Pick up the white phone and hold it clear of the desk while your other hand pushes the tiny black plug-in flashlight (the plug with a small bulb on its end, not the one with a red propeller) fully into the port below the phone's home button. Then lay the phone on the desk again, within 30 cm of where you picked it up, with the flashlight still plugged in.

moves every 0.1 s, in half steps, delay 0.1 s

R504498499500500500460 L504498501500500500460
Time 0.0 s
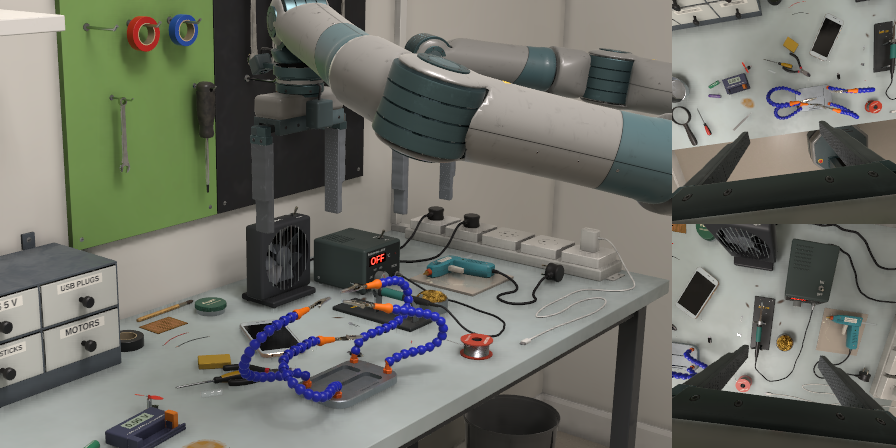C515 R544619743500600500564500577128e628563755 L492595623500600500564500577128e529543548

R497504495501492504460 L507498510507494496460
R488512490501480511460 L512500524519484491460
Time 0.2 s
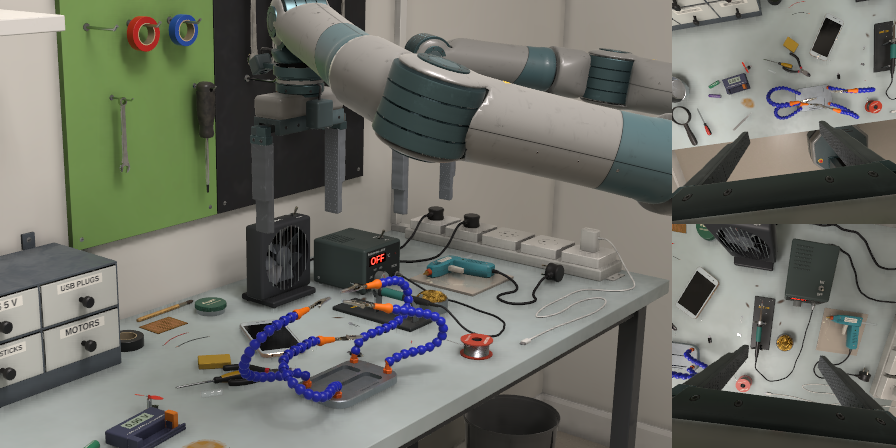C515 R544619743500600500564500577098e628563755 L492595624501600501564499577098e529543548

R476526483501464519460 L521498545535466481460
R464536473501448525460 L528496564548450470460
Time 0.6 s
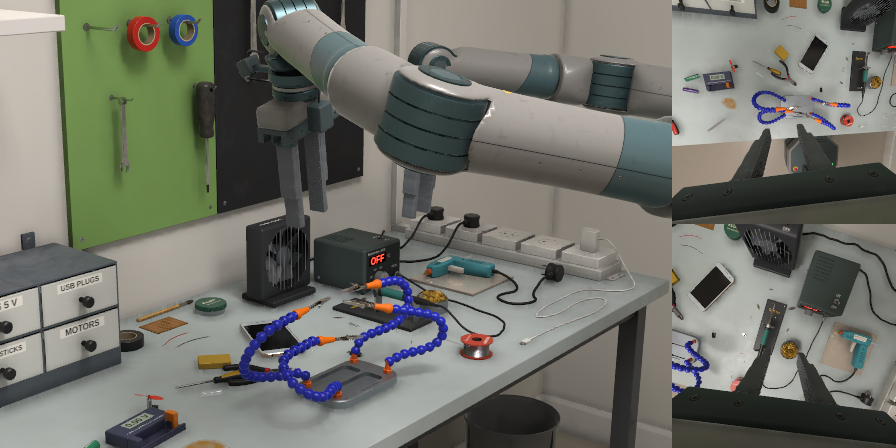C515 R539624740490600500547505588034e629566756 L495595631510598519548479585034e529546546

R450550457502428536500 L538460596566424442500e513542454
R448550456502426538500 L536448595565424433500e514538456
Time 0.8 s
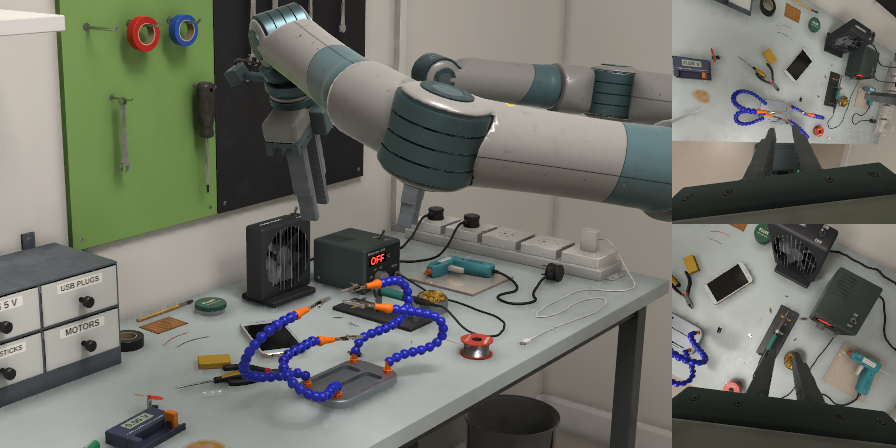C515 R535628737482598498529507596030e630570757 L497594638517591538526458587030e530549542

R450550457502426538500 L532436594560424426500
R450550455502426538500e512564503 L528426591556428418500
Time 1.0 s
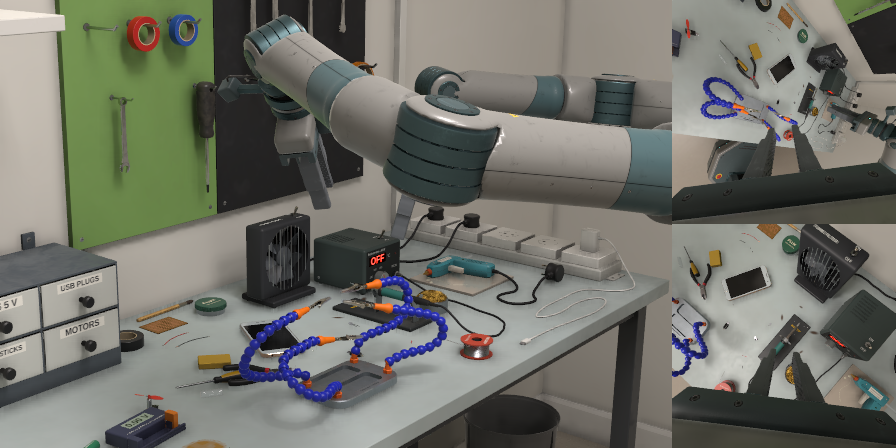C515 R531632734473596494508509599030e632574758 L500590646522579557499442581030e531552538

R452548455502428538500e508560500 L522418585551430413500
R454546456502430538500 L517414580549434408500
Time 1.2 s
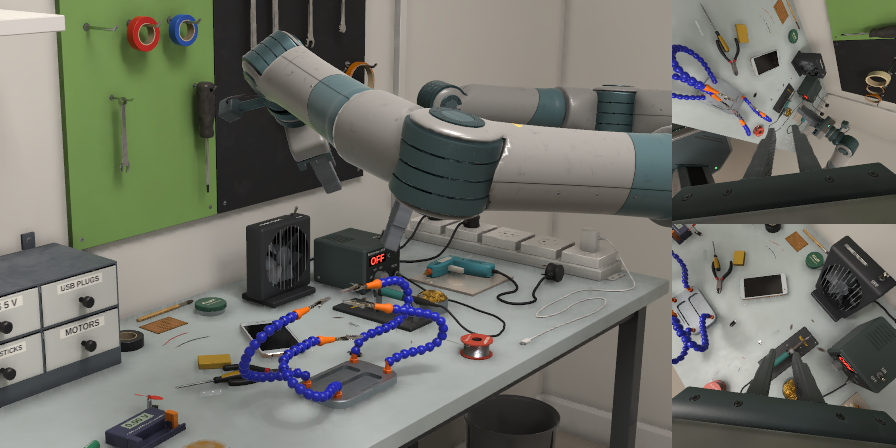C515 R526637729464592486482507598030e633581759 L503583655526560576463434565030e533556534

R461538462502438532500 L512410574543438404500
R469530469501452525500 L505410570541442399500
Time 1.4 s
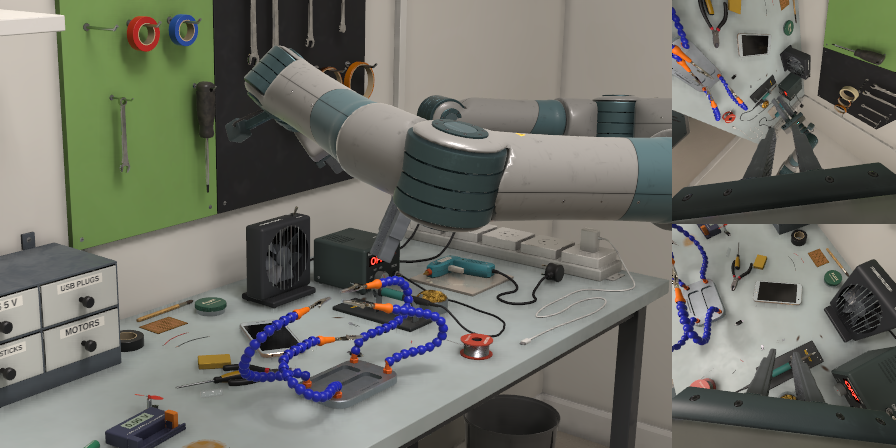C515 R523640727459589481467505594030e633584759 L504578659525548584443437553030e534558533

R481520478501468517500 L500414566537448396500
R491510489501482511500 L495420561534452393500e501510496
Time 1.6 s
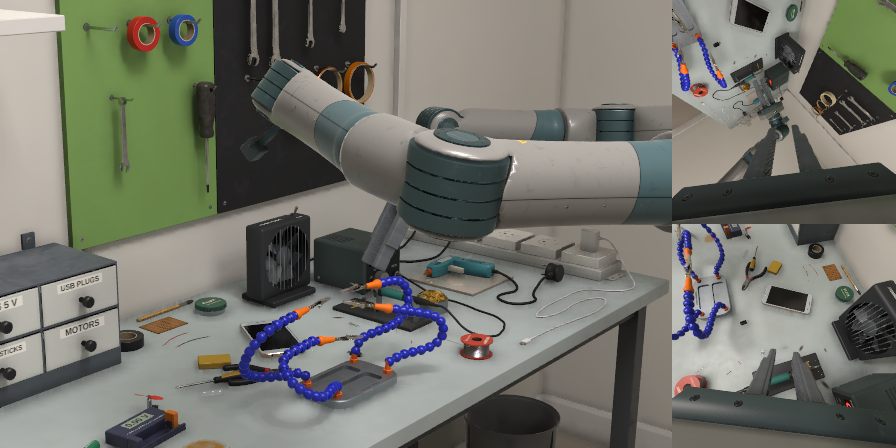C515 R520642724457587476455502589030e633588758 L504571665522532592420451536030e534560531

L489430555531456390500
L485438552527458389500
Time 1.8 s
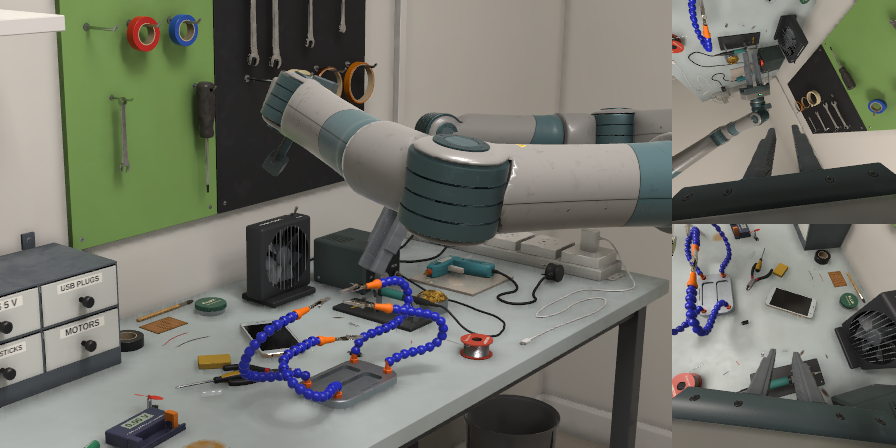C515 R519644723455586474450501587030e633590757 L503565670517518597406475521030e534561531

L481450547523460388500
L477464544519464387500
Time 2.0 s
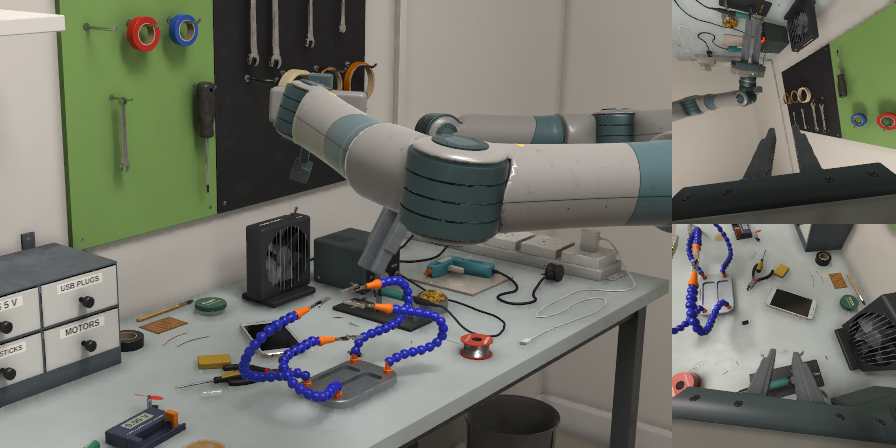C515 R519643723455585474450500586030e633590757 L501559675507505600401511507030e534561531

L472480540517464386500
R504498499 L471496538515466386500
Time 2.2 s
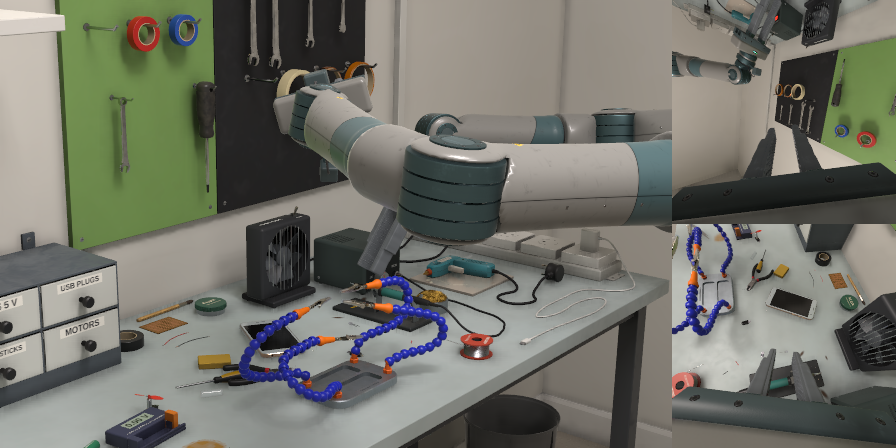C515 R519643723455585474450500586030e633590757 L500557677501500600406534501030e534561532

L471512536513466385500
L472528532510466384500
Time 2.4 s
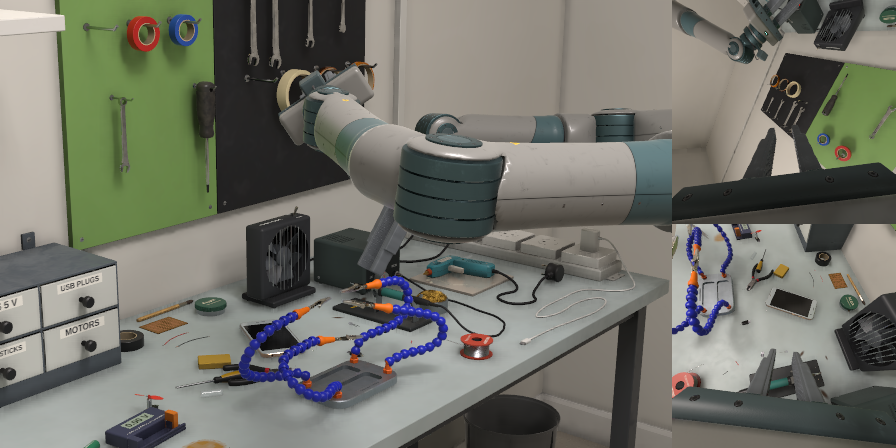C515 R519643723455585474450500587030e633590757 L497557680491498600422562494030e533561533

L473546528507464386500
L475562524503462387500
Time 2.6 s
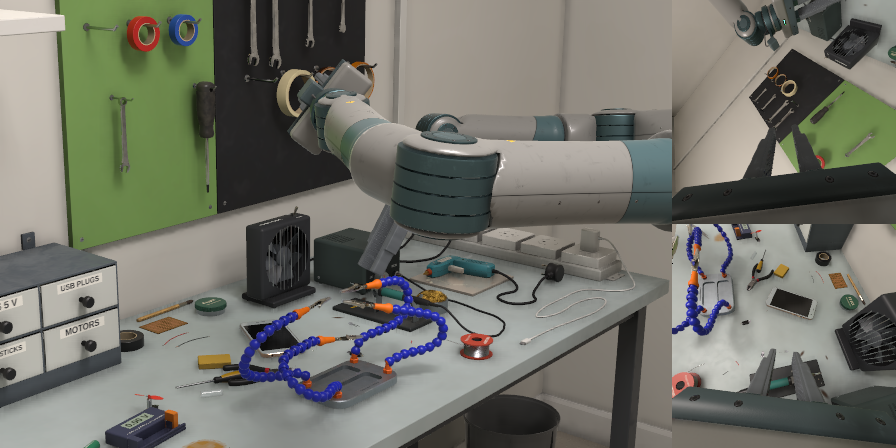C515 R519644723455585474450500587030e633590758 L494559683481500598446584490030e532561535

L477582523500460388500
L480596519496458389500
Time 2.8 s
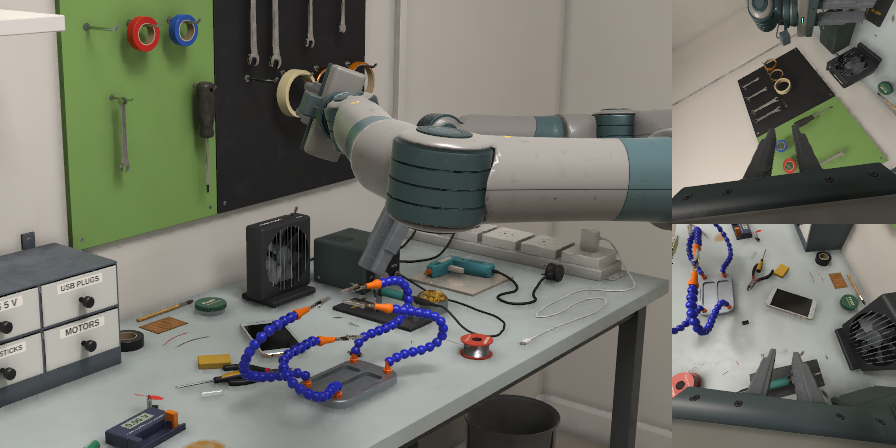C515 R519644723455585474450500587030e633590758 L492566686470508595484598486030e531559538

L487612517493456390500
L494622513489452391500
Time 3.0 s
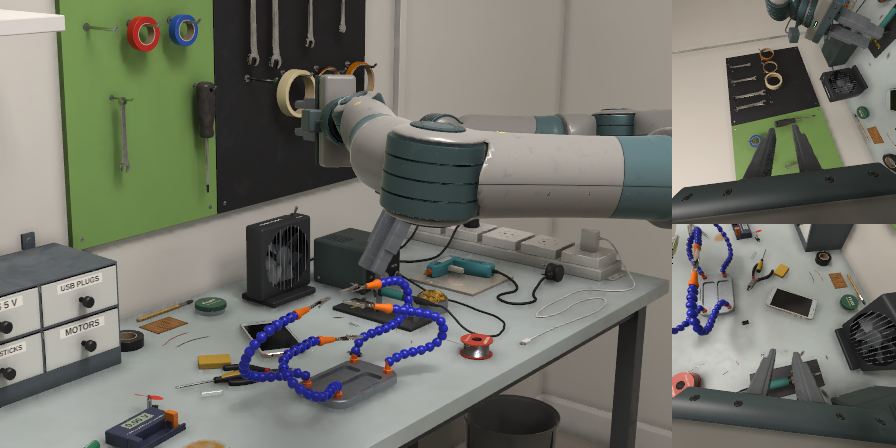C515 R519644723455585474450500587030e633590758 L490574687464520591516598485030e529558542

L503632511485448392500
L509640507482444395500
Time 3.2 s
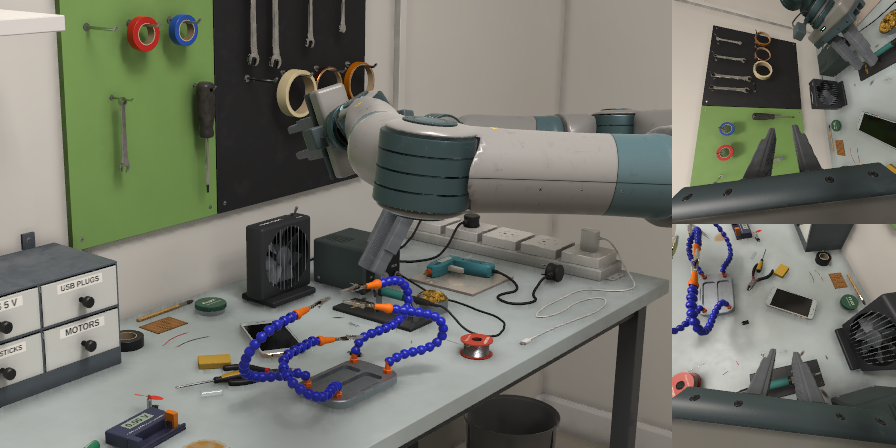C515 R519644723455585474450500587030e633590757 L489582688461531587539591486030e528558544

L517644505477440398500
L525646501471436403500
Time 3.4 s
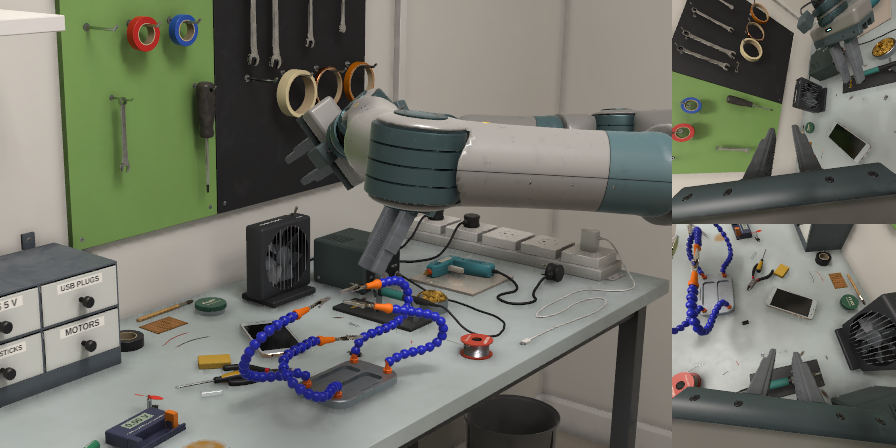C515 R519644723455585474450500587030e633590757 L490596689460551576571570491030e525557552

L534642497468432408500
L541636495463428411500e474486623
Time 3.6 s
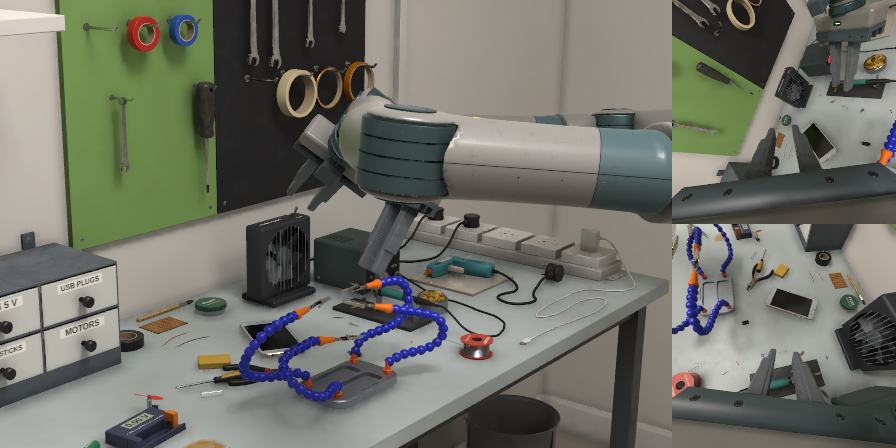C515 R519644723455585474450500587030e633590757 L492608689463567564588548500030e523556560

L550626491459424416500e479484635
L555614488456420421500
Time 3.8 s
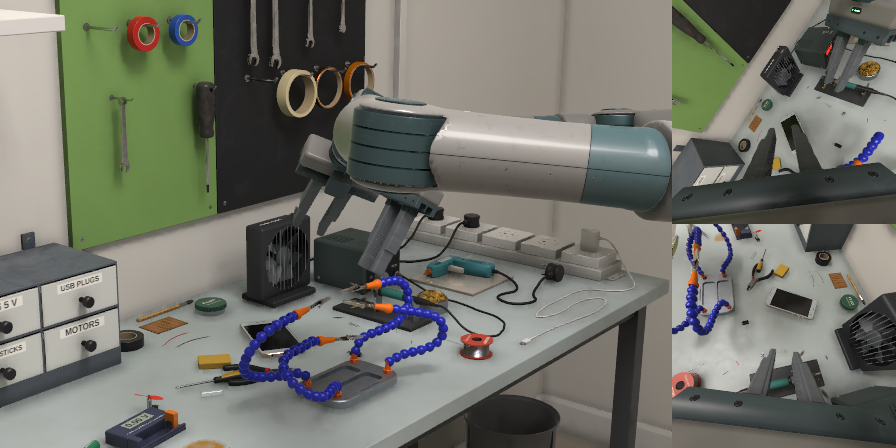C515 R519644723455585474450500587030e633590757 L494616688467578554594532511030e522556565

L562598486452418428500
L566578487448414433500
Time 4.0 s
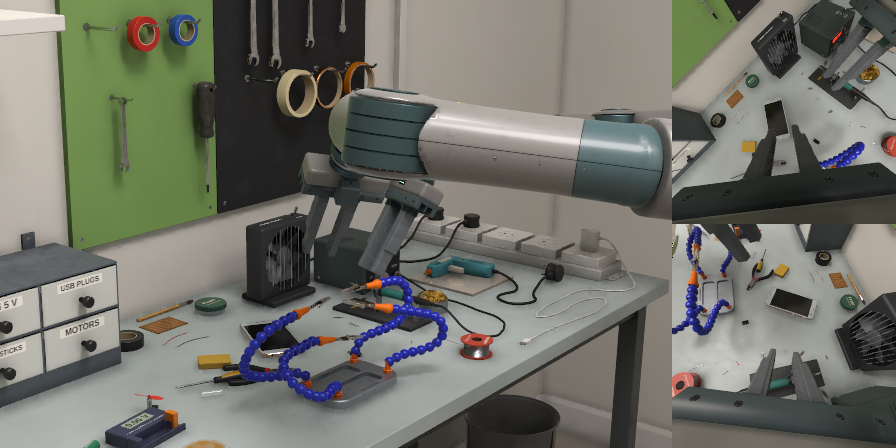C515 R519644723455585474450500587030e633590758 L499628687478592533593510534030e520555581

L570562486445412437500
L572554487444412441500e508518648
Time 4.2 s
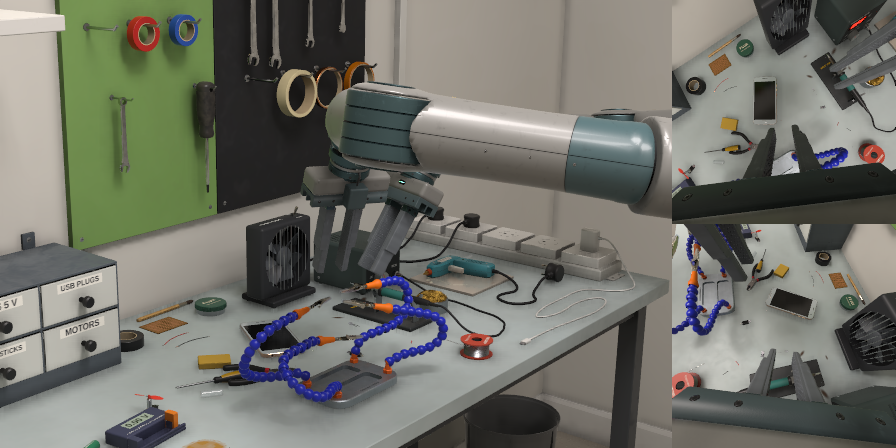C515 R519644723455585474450500587030e633590758 L504634686490598515584500555030e520555592

L567564490450422449500e511536625
L554588492461440460500e510552605
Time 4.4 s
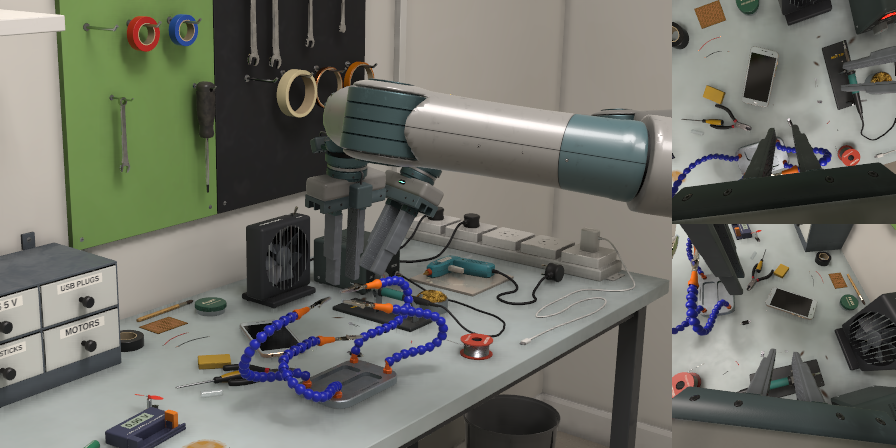C515 R519643723455585474450500587030e633590758 L508637685501600502572498569030e520555597

L537596496474460474500e508560575
L519586497
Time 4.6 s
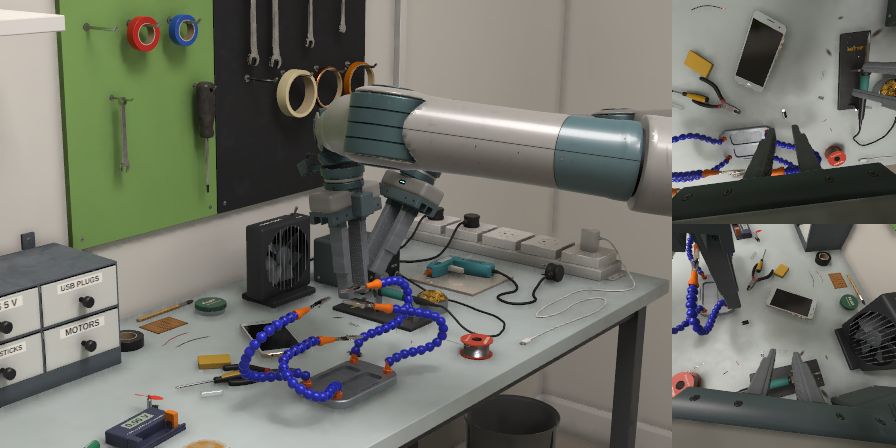C515 R519644723455585474450500587030e633590757 L512644684512599492560499580030e521559606

L509560498
L504532499
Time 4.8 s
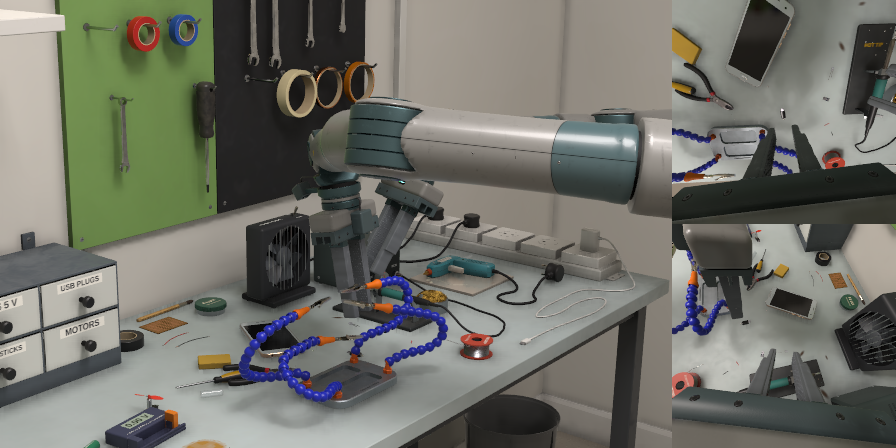C515 R519644723455585474450500587030e633590758 L514651684516598489555500584030e521563610

hold
hold
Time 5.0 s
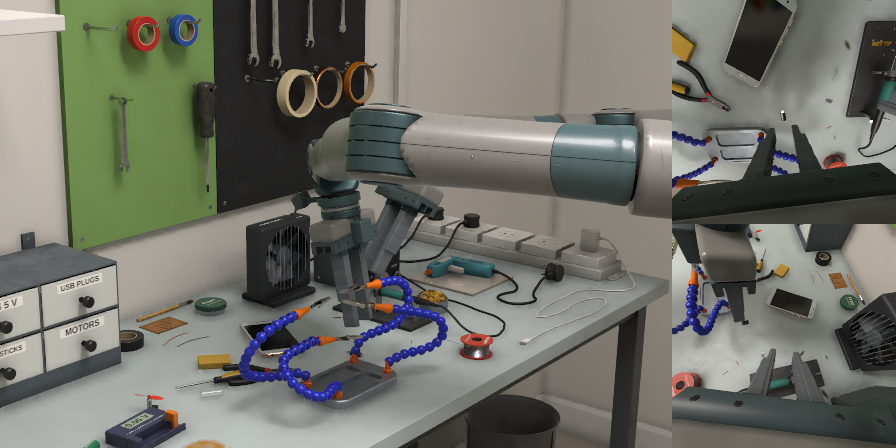C515 R519644723455585474450500587030e633590758 L514654684517598489554500584030e521565611

hold
hold
hold
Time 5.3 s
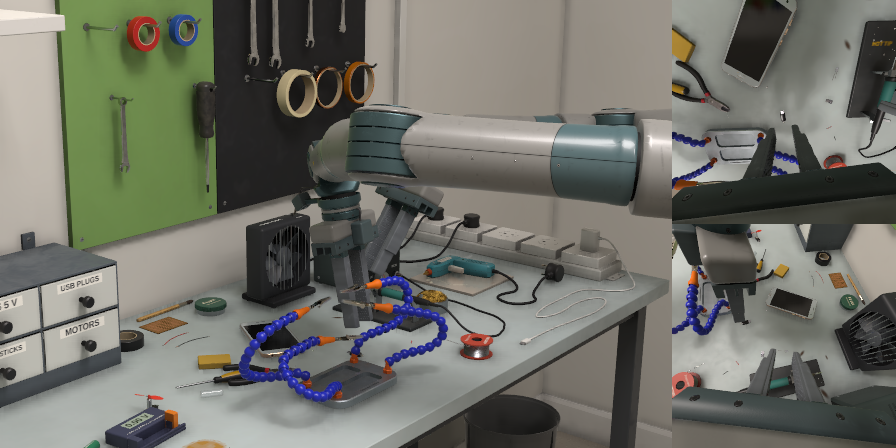C515 R519643723455585474450500587030e633590758 L514654684516598489555500584030e521566611

hold
R504496499 L504496499
hold
R504494499 L504496499
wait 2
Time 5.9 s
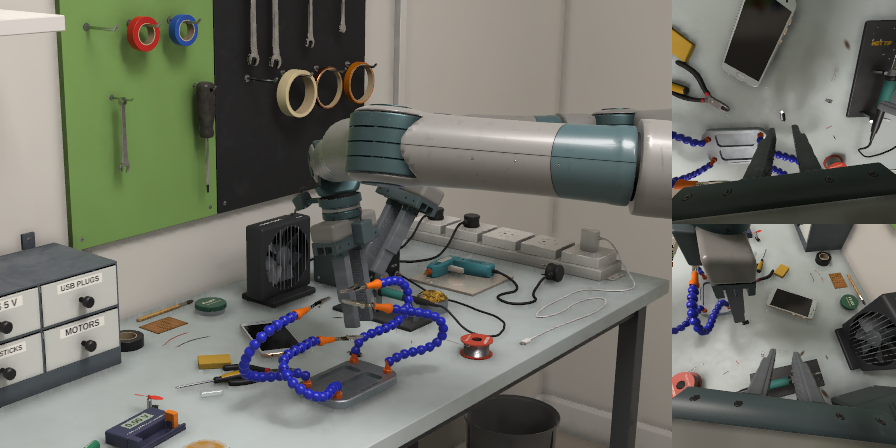C515 R519643723455585474450500587030e634590758 L514654684516598489555500584030e521565611

hold
L502500499500500500493
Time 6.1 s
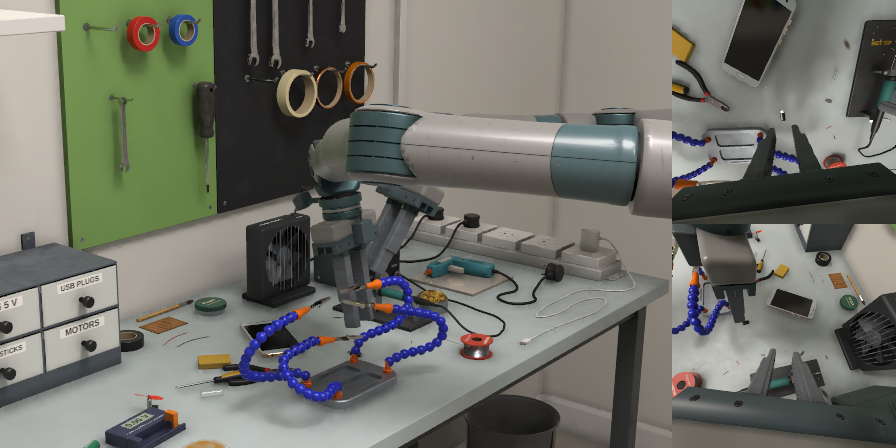C515 R519643723455585474450500587030e634589758 L514654684516598489555500584030e521565611

L502514499499500498500
L502530499495500495500
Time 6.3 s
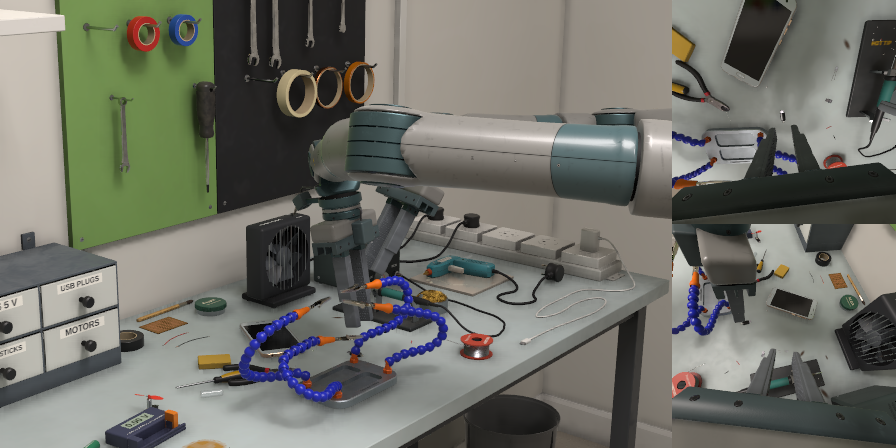C515 R519643723455585474450500587030e634589758 L514654684516598489555500584023e521566611

L502550501494500492500
L502562501494500492500
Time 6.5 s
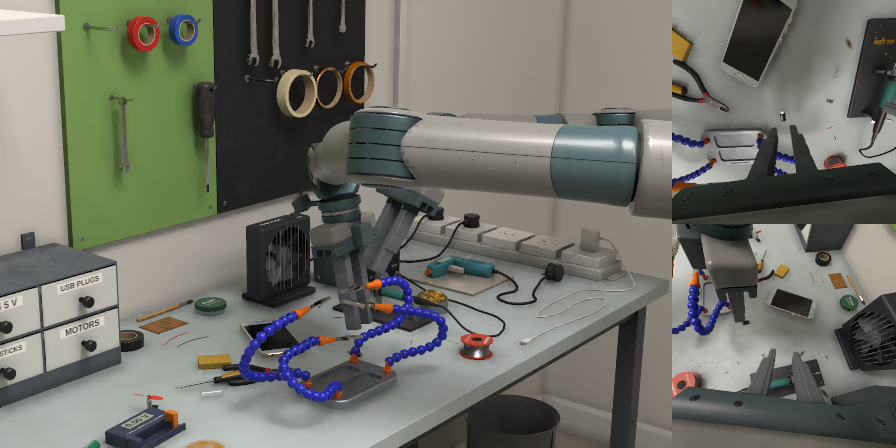C515 R519643723455585474450500587030e634589758 L514657684518598488555500584023e522568613

L502560501
L502548499
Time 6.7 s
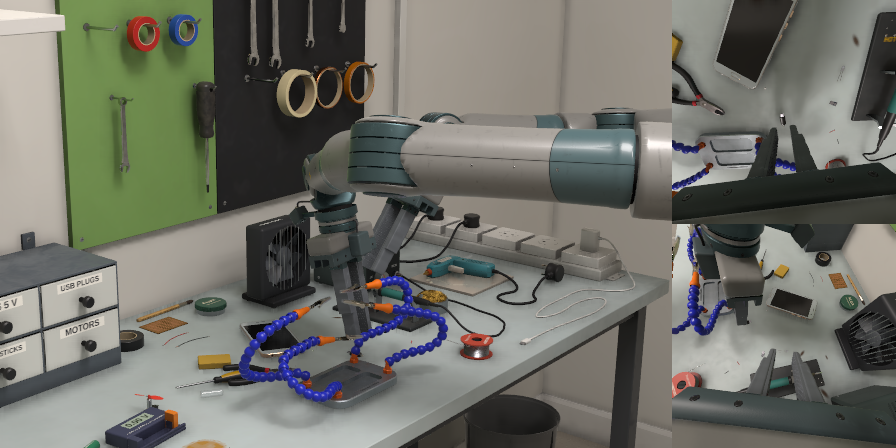C515 R519643723455585474450500587030e634589758 L514661684520597487555500584023e522571614

L502528499
L502512499500500500500
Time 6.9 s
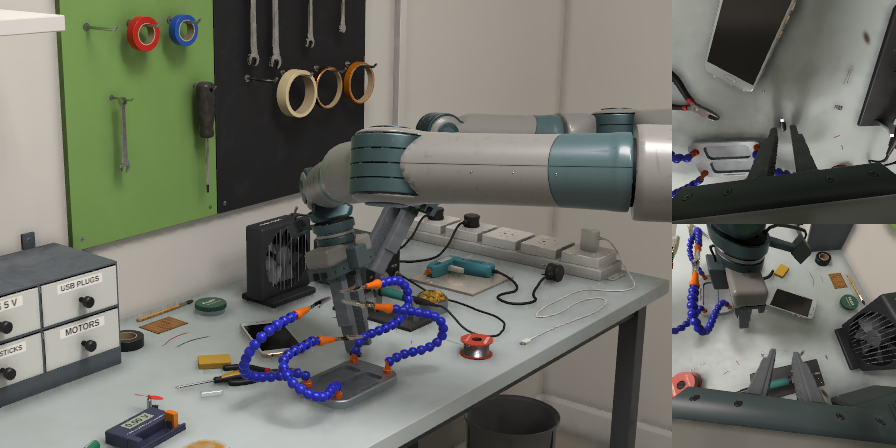C515 R519643723455585474450500587030e634589758 L514666684521597486555500584023e523574616

hold
L502500499500500500495
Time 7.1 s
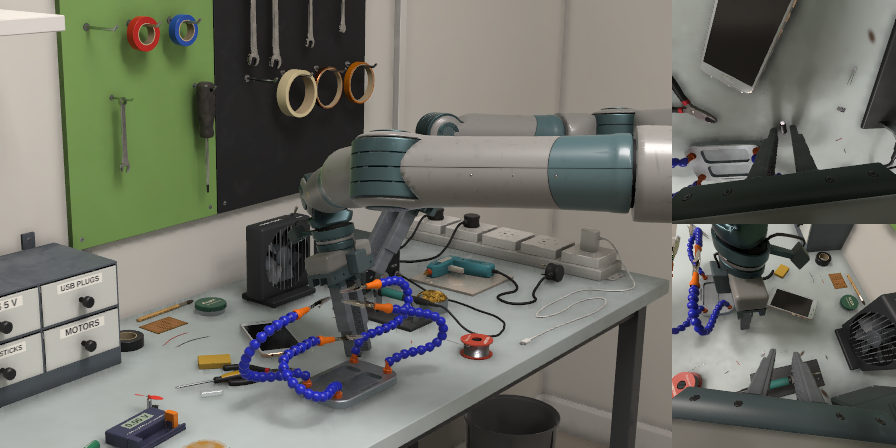C515 R519643723455585474450500587030e634589758 L514667684521597486555500584023e523575616

hold
L502498499500500500482
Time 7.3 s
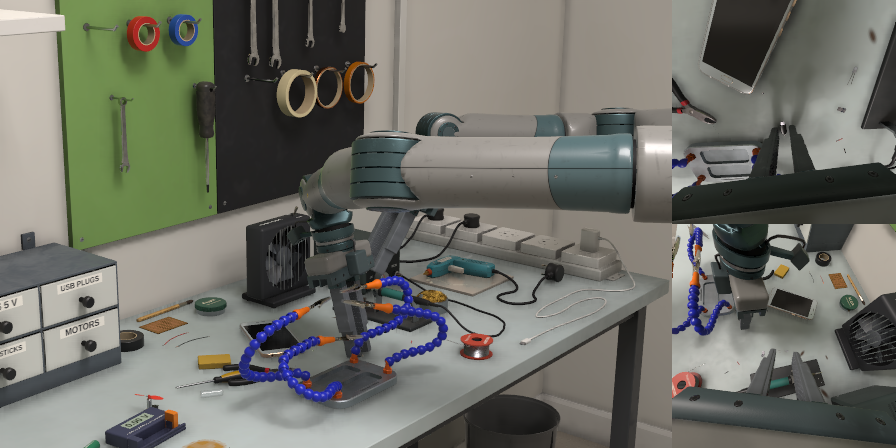C515 R519643723455585474450500587030e634589758 L514667684521597486555500584018e523575616

hold
hold
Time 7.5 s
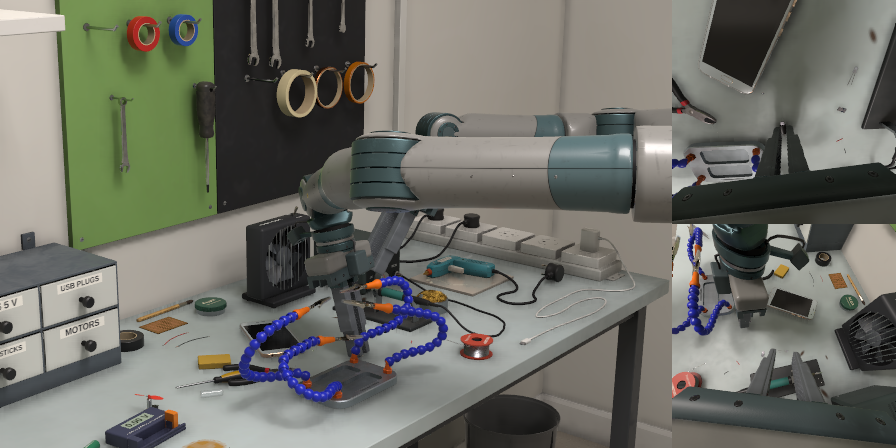C515 R519643723455585474450500587030e634589758 L514667684521597486555500584010e523575616

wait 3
L502474501
L501452502500498500500
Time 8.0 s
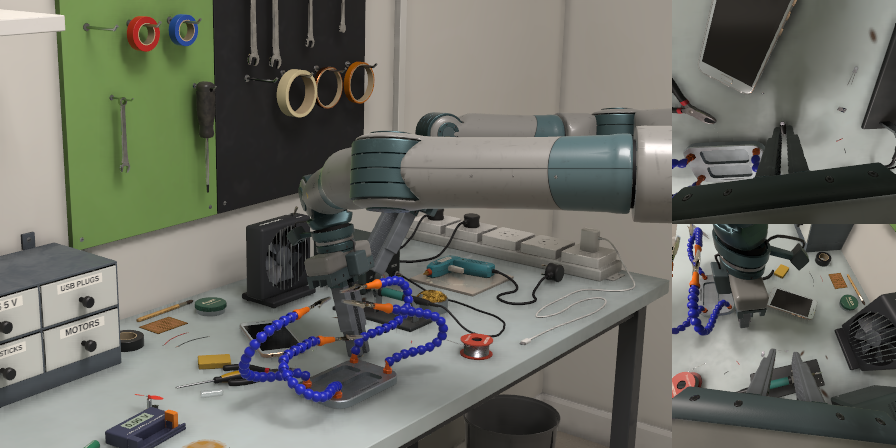C515 R519643723455585474450500587030e634589758 L514667684522597486555500584010e523575616

R502498499 L501434513500484500500e500468506
L499434527500466500500e504468516
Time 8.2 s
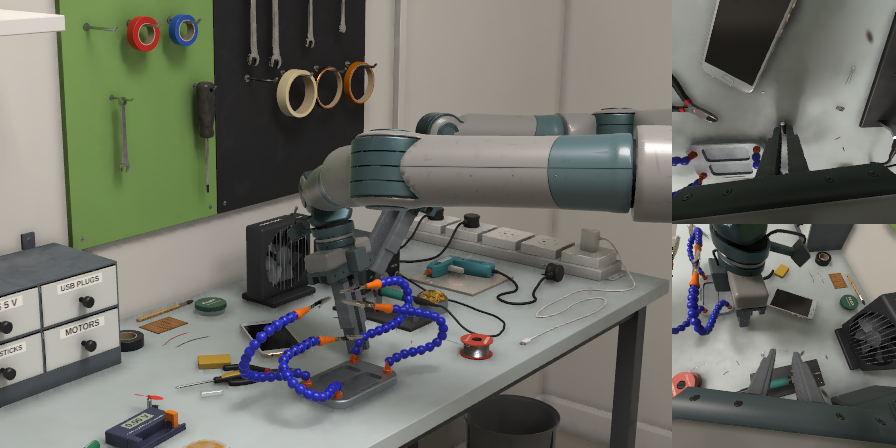C515 R519643723455585474450500587030e634589758 L514665684521597486555500584010e522574615

L494452542500446500500e506480524
L492474552500434500500
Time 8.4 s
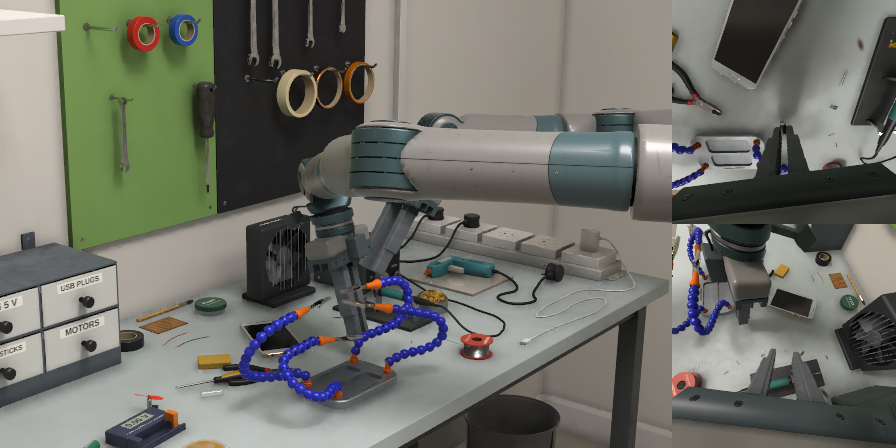C515 R519643723455585474450500587030e633590758 L514658687523597488546500589010e523569616

L490492557500426500500
L489498561500422500500
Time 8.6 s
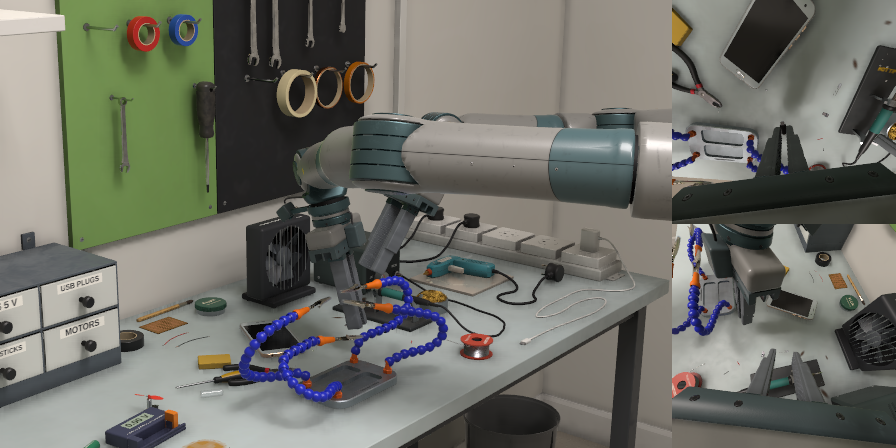C515 R519643723455585474450500587030e633589758 L513656690524597491533500594010e523569617

L488500563500420500500
L487500563502420501500e508508529
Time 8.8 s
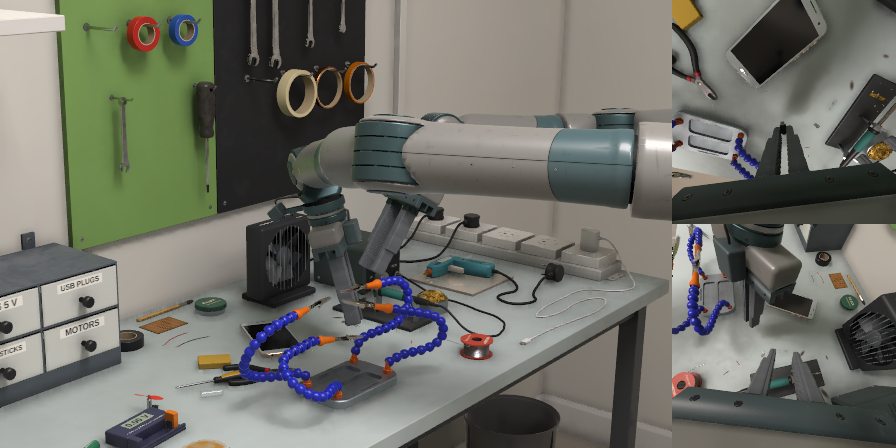C515 R519643723455585474450500587030e633590758 L512657694526597496513501599010e524570619

L487502561502422501500
L488506559502424501500
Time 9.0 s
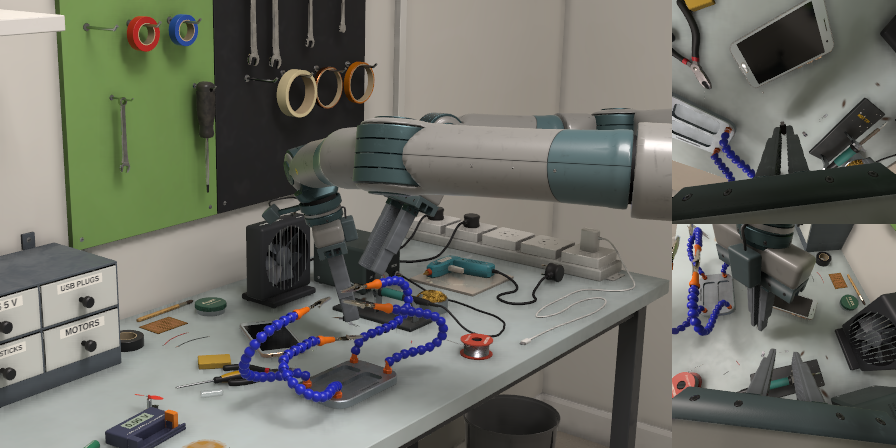C515 R519643723455585474450500587030e633590758 L511657700526597502490501600010e524571621

L488524549499438502500
L492544535500452500500
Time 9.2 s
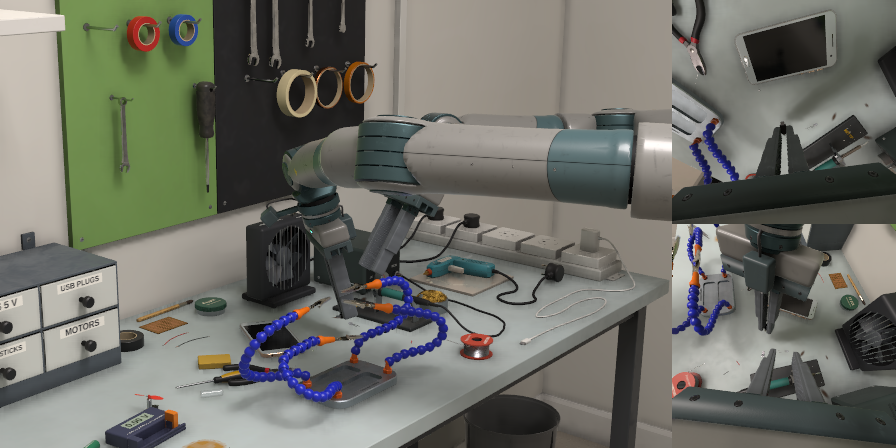C515 R519643723455585474450500587030e633590758 L510657706525597509465500594010e525571623

L496554522
L499552510502486501500
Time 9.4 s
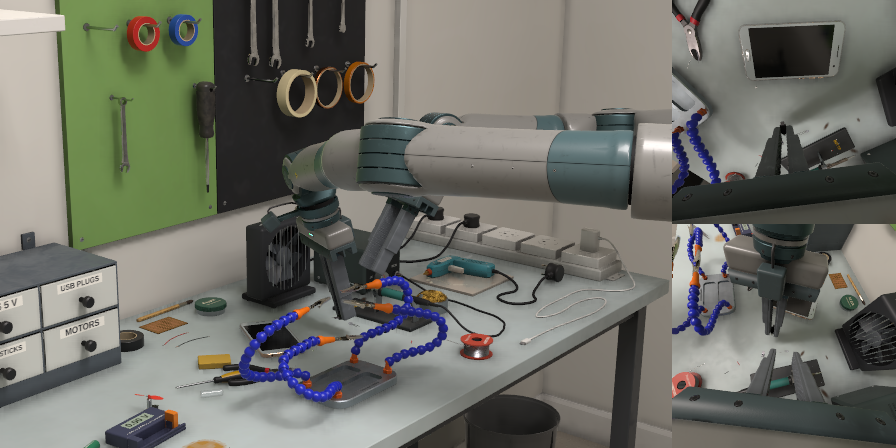C515 R519643723455585474450500587030e633590758 L509661708524597511453501588010e526574625

L501534504
hold
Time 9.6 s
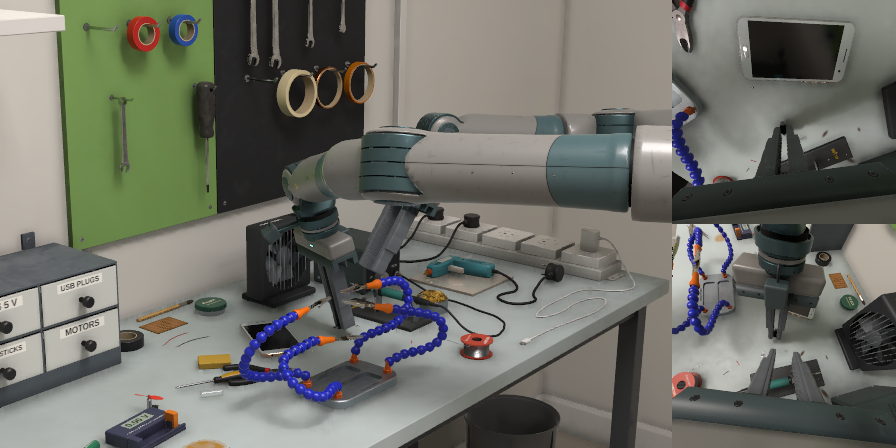C515 R519643723455585474450500587030e633590758 L508666709523596512450501587010e526577625

hold
hold
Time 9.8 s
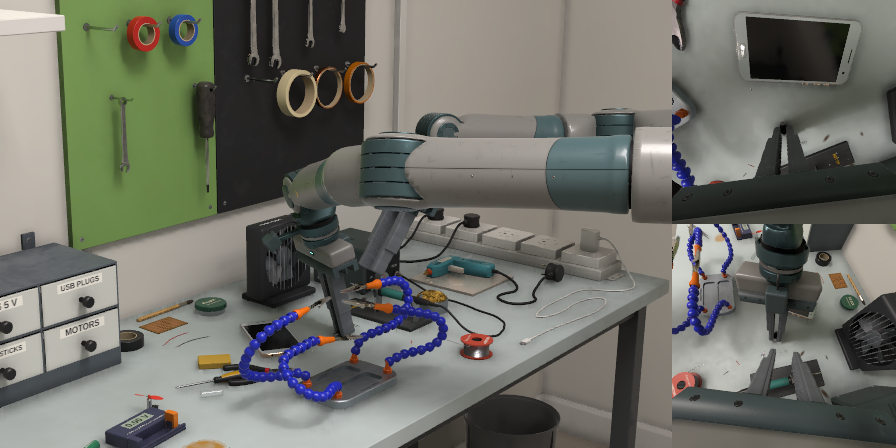C515 R519643723455585474450500587030e633590758 L508667709523596513450500587010e526577625

hold
L502498499499500502513
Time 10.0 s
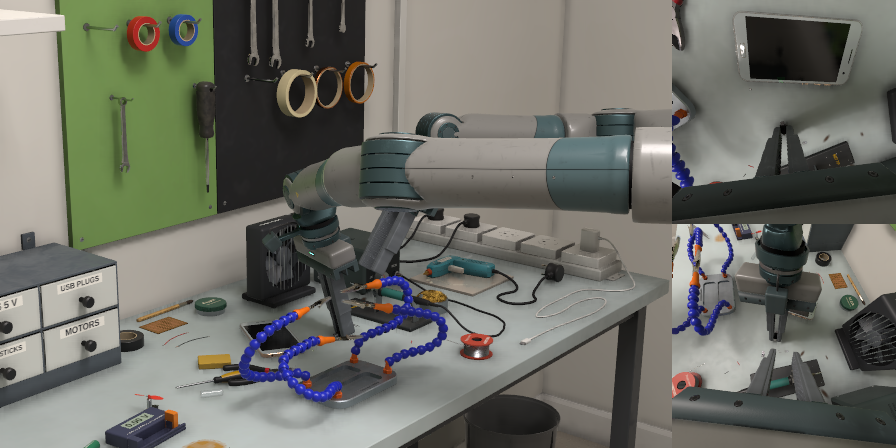C515 R519643723455585474450500587030e634590758 L509667709523597513450500587010e526577625

hold
hold
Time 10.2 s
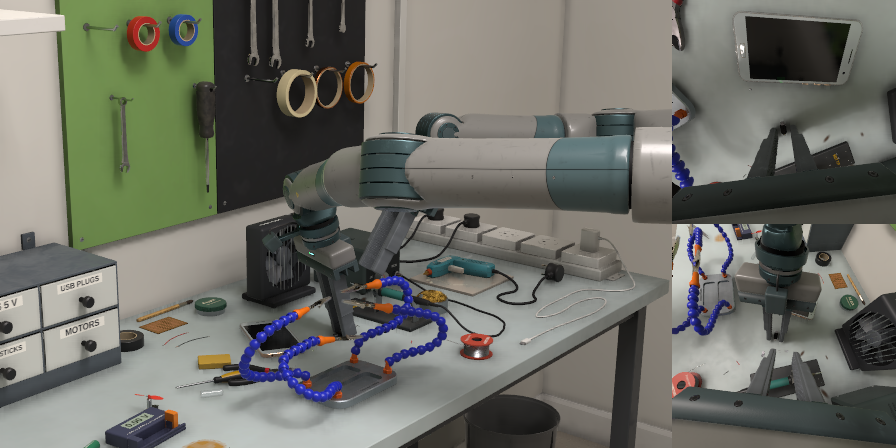C515 R519643723455585474450500587030e634590758 L509667709522597513450500587023e526577625

hold
L502484499
L502462499
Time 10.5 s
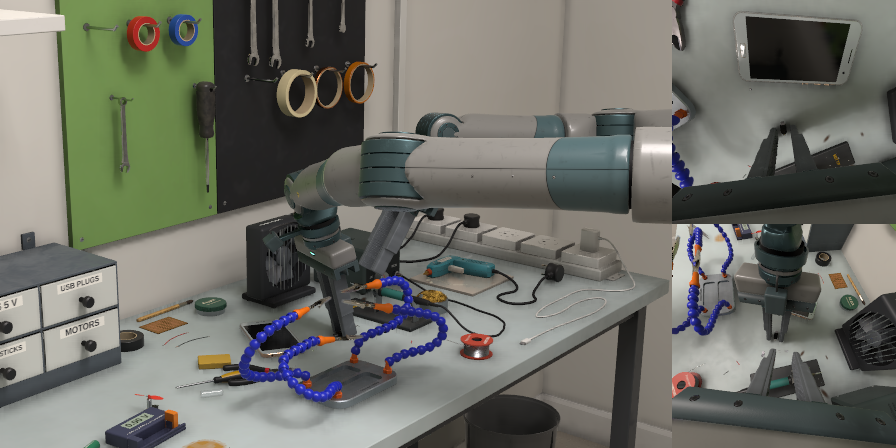C515 R519643723455585474450500587030e634590758 L509667709522597513450500587023e526577625

L495444496501512502500e500474506
L486438492503530505500e503470513
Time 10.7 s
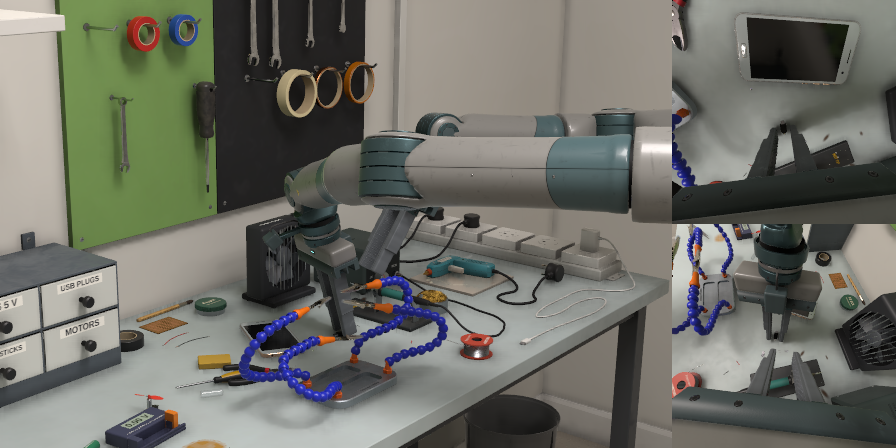C515 R519643723455585474450500587030e634590758 L508666709522597513450500587023e526576625

L474450489504550509540
L465468484504564514540
